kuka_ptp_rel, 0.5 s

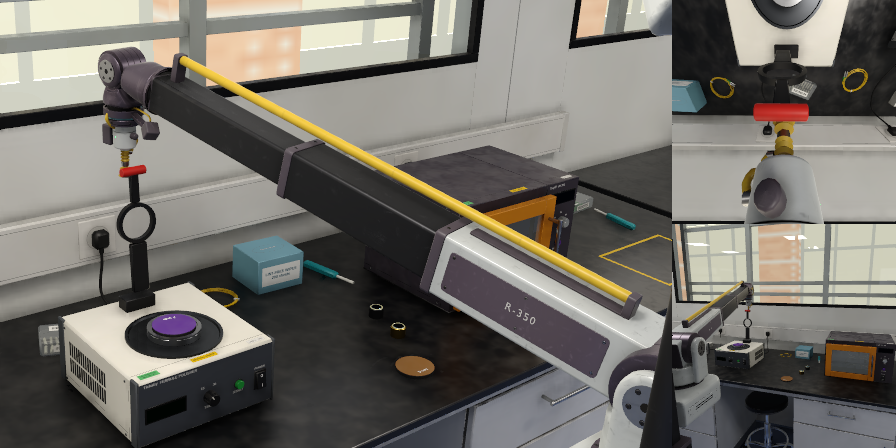R joints -12 101 256 279 0 -101 -2, 1022 214 370, 0 0 -100, -24 97 0, 40. Torso joints 663. Camera -461 1000 954, 70 -61 -37, -64 -77 6

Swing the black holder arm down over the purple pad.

PTP_REL {A1 -0.95, A2 0.63, A3 -37.5, A4 -37.9, A5 0.00, A6 -0.63, A7 0.95}
